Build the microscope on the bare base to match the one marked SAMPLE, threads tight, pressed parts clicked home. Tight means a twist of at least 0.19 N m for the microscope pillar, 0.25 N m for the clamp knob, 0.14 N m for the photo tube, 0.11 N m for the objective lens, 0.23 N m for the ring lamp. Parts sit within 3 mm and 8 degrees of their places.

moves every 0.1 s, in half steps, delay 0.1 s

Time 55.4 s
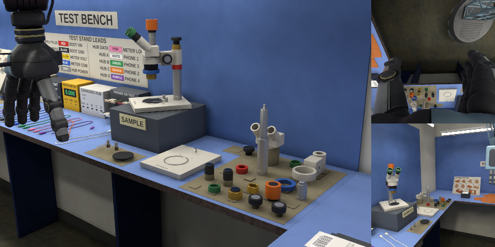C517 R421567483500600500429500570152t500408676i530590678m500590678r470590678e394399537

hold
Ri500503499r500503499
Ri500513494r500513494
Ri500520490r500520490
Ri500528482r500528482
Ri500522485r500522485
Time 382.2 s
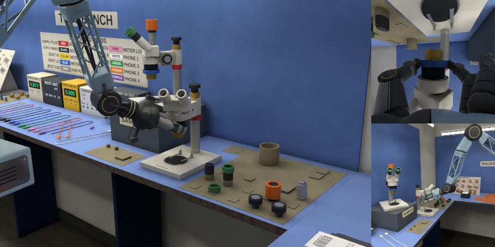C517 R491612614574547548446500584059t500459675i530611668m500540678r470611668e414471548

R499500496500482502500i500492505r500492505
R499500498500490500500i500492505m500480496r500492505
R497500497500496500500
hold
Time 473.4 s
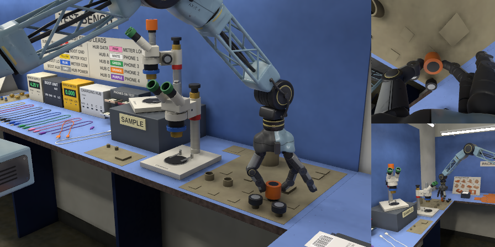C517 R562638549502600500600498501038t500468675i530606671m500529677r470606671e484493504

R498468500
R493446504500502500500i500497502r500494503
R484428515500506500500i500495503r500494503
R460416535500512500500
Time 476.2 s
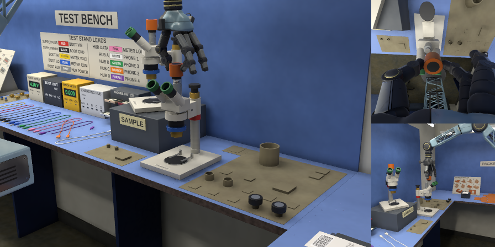C517 R491558613502600498577498437038t500468675i530594677m500529677r470595677e426453524

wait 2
R500500515498500500500
R498504531
R497512534499500498500
R498516522499500498500
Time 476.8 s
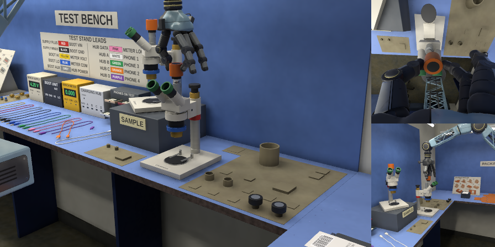C517 R491559616502600497577497437038t500468675i530594677m500529677r470595677e427455527

R499508510
R501502502
R500502500
hold
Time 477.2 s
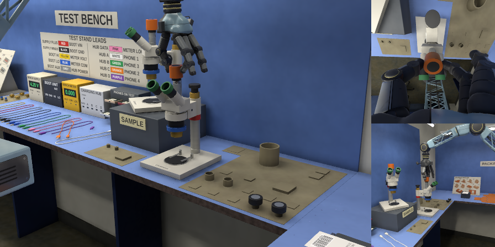C517 R491561619503600497577496437038t500468675i530594677m500529677r470595677e427457530

R500500498
hold
R502502499
hold
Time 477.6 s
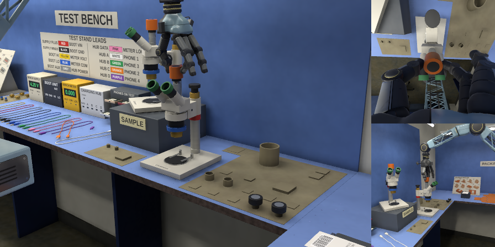C517 R491561619503600497577496437038t500468675i530594677m500529677r470595677e427457529

R500502500
hold
R498502500
R500504500
hold
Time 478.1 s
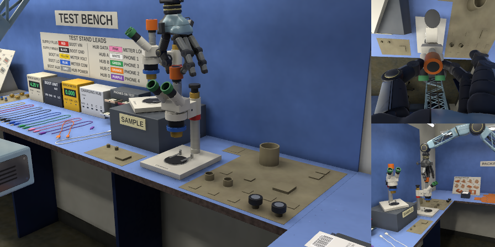C517 R491562619503600497577496437038t500468675i530594677m500529677r470595677e427457530

hold
hold
R500504500
R500510500
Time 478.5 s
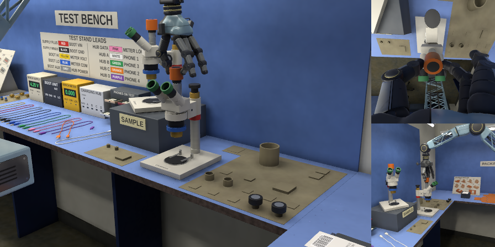C517 R491562619503600497577496437038t500468675i530594677m500529677r470595677e427458530

R500514500
R500518500
R500522500
R500524500
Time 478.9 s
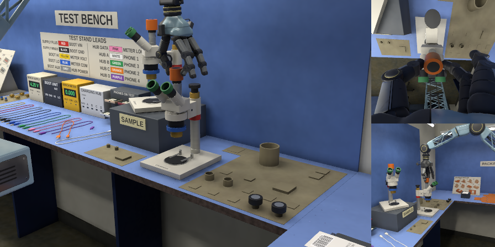C517 R491563619503600497577496437038t500468675i530594677m500530677r470595677e427458530

R500524500
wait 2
R500512500
R500504500
R500496500
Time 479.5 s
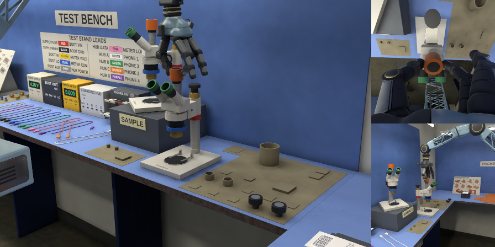C517 R491563619503600497577496437038t500469674i530594677m500530677r470595677e427458530

R500490500
R500488500
hold
hold
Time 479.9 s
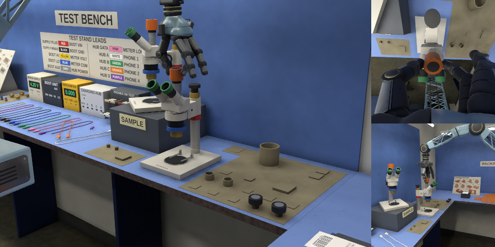C517 R491563619503600496577496437038t500468675i530594677m500530677r470595677e427458530

hold
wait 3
R499494498
R499498498
R500500500
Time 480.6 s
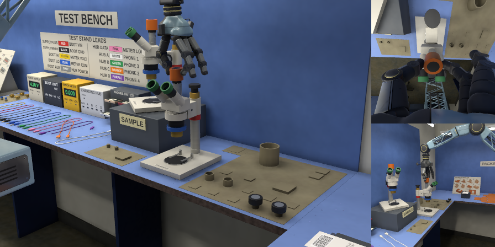C517 R491563619503600497577496437038t500468675i530594677m500530677r470595677e427458530

R500502500
hold
R499502498
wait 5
Rt500514496m500479493
Rt500499500m500499500
Rm500501500
hold
Rt500499500
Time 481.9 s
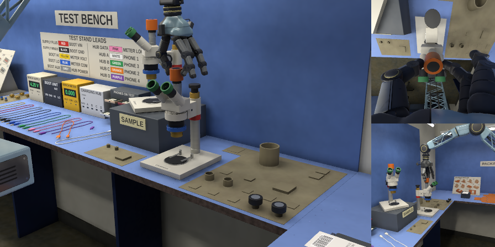C517 R491563619503600497577496437043t500466675i530594677m500532677r470595677e427458530

Rm500500499
Rt500495500i500502499m500504500r500502499
Rt500490500i500516491m500510500r500516492
Rt500490501i500517491m500509501r500520488
Rt500494501i500517490m500506501r500520487
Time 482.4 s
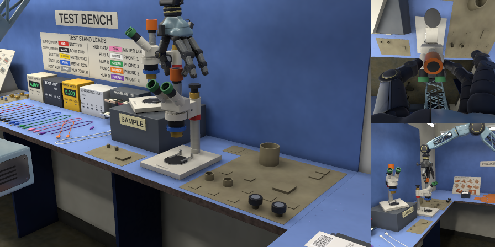C517 R491563619503600497577496437054t500460675i530602673m500538677r470604672e427458530

Ri500516489r500512491
Ri500513490r500511491
R500492500i500510492r500508494
R500478500r500505496
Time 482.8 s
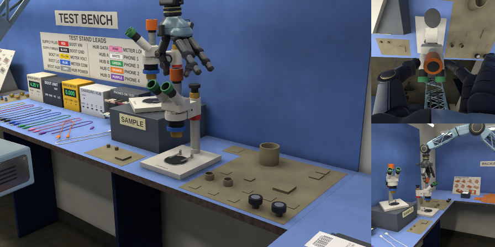C517 R491563619503600497577496437062t500456676i530622660m500541678r470619662e427458530

R500460500i500503497r500505496
R500444498500502500500r500504496
R510438484503510495500t500504500m500497500
R524442463512526486500t500507499i500501499m500490498r500500499
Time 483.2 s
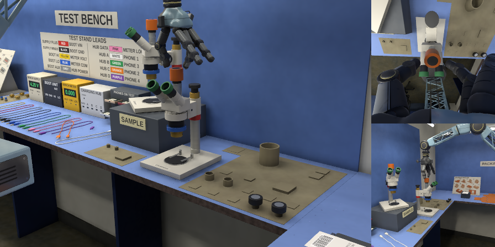C517 R491555619503600497577496436062t500456676i530622659m500541678r470623658e426456529

R538458438518540480500t500501500i500503497m500499500r500501499
R552476416523552473500t500504499i500503497m500495499
R558508409522552470500t500499500i500504496m500502501
R554544410515546473500i500505496
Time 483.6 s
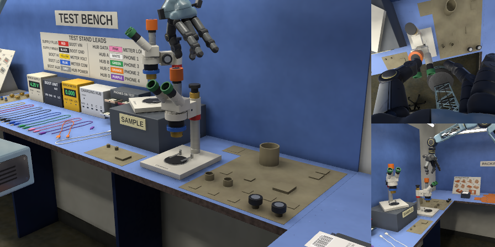C517 R500548606519598507553495416053t500460676i530621660m500536677r470624657e419445518

R548574415510540476500m500502501
R548592417508536477500
R548594415506532477500i500501499m500501500
R548594417505528479500e489520534
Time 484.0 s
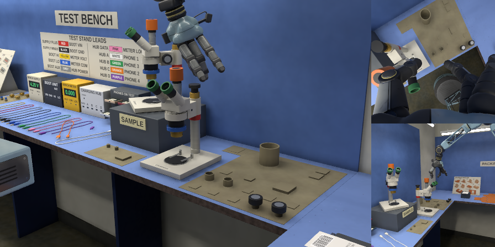C517 R511562588537593506527496404055t500460676i530625656m500538678r470624657e412441515

R548596423502524482500e496530547
R550600424502522484500e504540559
R552600426500520485500e508550566
R552600426499518487500
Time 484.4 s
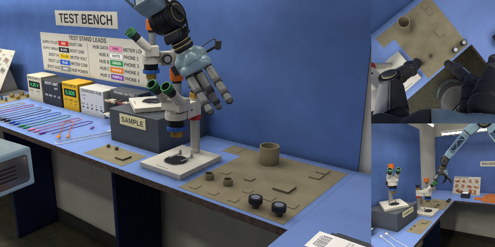C517 R521581572548588501510496401055t500460676i530625657m500538678r470624657e412446523

R552600426499516487500
R554600427499516487500
R551600428499516487500
R553600429499516487500
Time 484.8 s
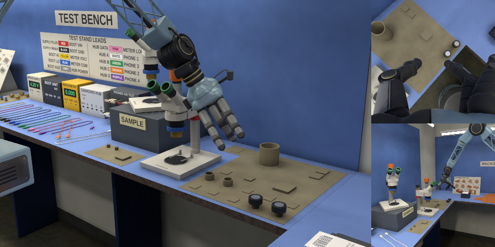C517 R532601557555583495497495400055t500460676i530625657m500538678r470624657e416458536

R549598430499516487500
R545590435499514489500
R539576444499512489500
R532562454500510492500
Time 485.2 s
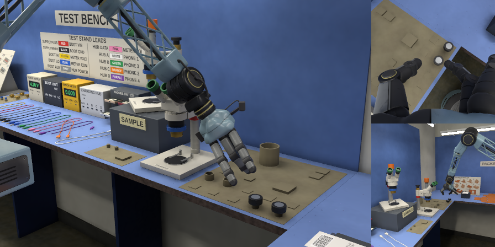C517 R542619543560579488486496401055t500460676i530625657m500538678r470624657e422476549

R522544469500506494500
R516528479499504496500
R509516490
hold
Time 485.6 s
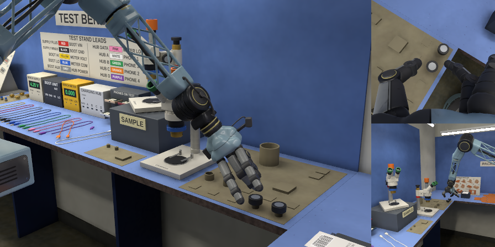C517 R547627537563577485482496402055t500460676i530625657m500538678r470624657e426488554

R500502500
hold
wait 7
R500500498
hold
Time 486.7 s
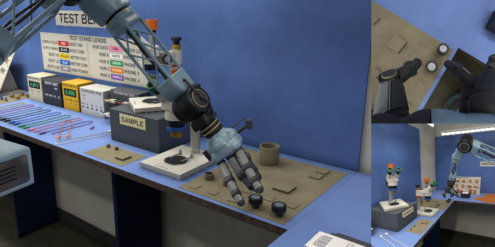C517 R547627537563576485482496402055t500460676i530625657m500538678r470624657e426489555

hold
R500498500
hold
hold
hold
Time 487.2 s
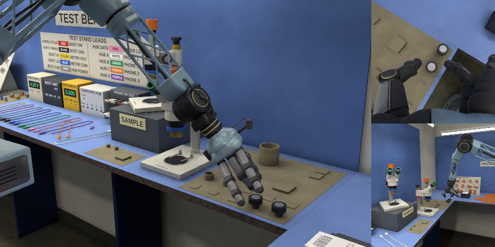C517 R547627536563576485482496402055t500460676i530625657m500538678r470624657e427489555

R500500498500502500500
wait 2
Re500500500
Re500500500
R500500500498500500500e500498498
Re500498498
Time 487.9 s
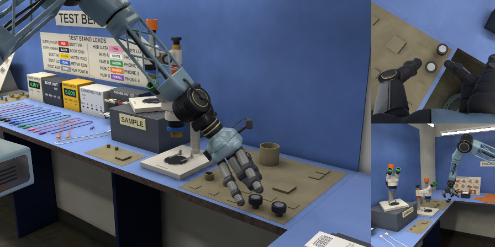C517 R547627536563576485481496402055t500460676i530625657m500538678r470624657e427489555

Re502498499
Re502496499
Re503496497
R500500498e503496497
Re505494495
